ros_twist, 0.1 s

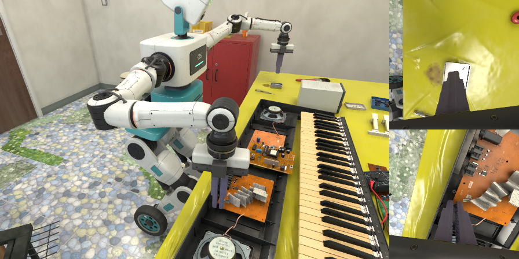R 402 -537 38, 1 0 -100, 99 17 1, 6. L 459 602 92, 0 0 -100, 97 26 0, 0. Base. Camera 506 -974 516, -32 81 -50, 93 36 0

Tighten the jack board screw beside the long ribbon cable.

right_twist: {linear: {x: 0.000, y: 0.000, z: 0.000}, angular: {x: 0.00, y: -0.03, z: -1.95}}
right_gripper: {position: 0.006}
left_twist: {linear: {x: 0.000, y: 0.000, z: 0.000}, angular: {x: 0.00, y: 0.00, z: 0.00}}
left_gripper: {position: 0.000}
cmd_vel: {linear: {x: 0.000, y: 0.000}, angular: {z: 0.00}}
